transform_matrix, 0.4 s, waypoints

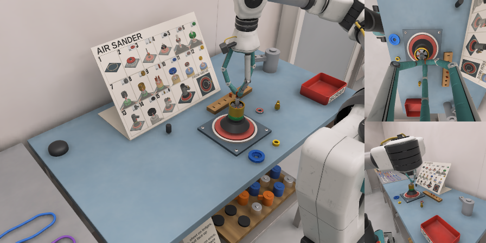R 457 -190 140, 0 0 -100, 87 -49 0, 0, tips 0 -8 199, 6 3 199, -4 1 199. Base. Camera -90 494 705, 60 -51 -62, -65 -76 -1
matrix: 0.493 0.870 -0.001 0.457 0.870 -0.493 -0.002 -0.190 -0.003 0.000 -1.000 0.140; gripper: 0.000; thumb: 0.000 -0.008 0.199; index: 0.006 0.003 0.199; middle: -0.004 0.001 0.199
base: 0.000 0.000 0.000

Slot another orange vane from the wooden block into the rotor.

matrix: 0.454 0.890 0.040 0.447 0.890 -0.455 0.009 -0.194 0.026 0.031 -0.999 0.132; thumb: 0.000 -0.004 0.198; index: 0.003 0.000 0.198; middle: -0.002 0.001 0.198
